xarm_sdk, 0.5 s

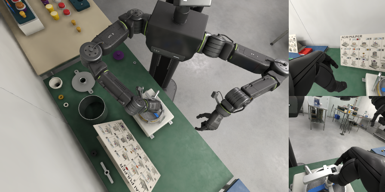R 396 14 1000, -40 -8 -91, -19 98 -1, 13, tips 14 21 104, 14 56 105, 6 38 53, -8 36 47, -18 35 43. L 459 240 1103, 3 -45 -89, -100 -6 0, 26, tips 13 -13 105, 13 -66 105, 5 -37 62, -8 -34 55, -18 -33 50. Base. Camera 706 -1 1844, -36 -5 -93, -32 95 7
right.set_servo_cartesian([395.8, 14.4, 1000.2, -179.6, -24.4, -169.3])
right.set_gripper_position(141)
right.move_thumb(13.6, 20.6, 104.5)
right.move_index(13.7, 55.5, 104.9)
right.move_middle(5.6, 37.6, 53.1)
right.move_ring(-8.4, 35.7, 47.2)
right.move_little(-18.4, 34.6, 43.1)
left.set_servo_cartesian([459.2, 239.8, 1102.7, -179.9, -27.0, -86.7])
left.set_gripper_position(276)
left.move_thumb(12.6, -12.6, 104.8)
left.move_index(12.6, -66.0, 105.4)
left.move_middle(5.5, -36.8, 62.2)
left.move_ring(-8.5, -33.7, 55.4)
left.move_little(-18.1, -32.9, 49.9)
base.move(0.0, 0.0, 0.0)

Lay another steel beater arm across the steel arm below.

right.set_servo_cartesian([396.2, 14.0, 951.4, -179.6, -24.3, -168.9])
right.set_gripper_position(0)
right.move_thumb(15.1, 37.6, 99.5)
right.move_index(15.8, 38.7, 98.9)
right.move_middle(5.6, 37.2, 53.4)
right.move_ring(-8.5, 35.4, 47.7)
right.move_little(-18.1, 34.6, 43.2)
left.set_servo_cartesian([459.4, 239.7, 1102.6, -180.0, -27.0, -86.7])
left.set_gripper_position(278)
left.move_thumb(12.4, -12.6, 104.8)
left.move_middle(5.5, -36.8, 62.3)
left.move_ring(-8.5, -33.8, 54.9)
left.move_little(-17.5, -33.2, 50.0)
base.move(0.1, -0.1, 0.0)
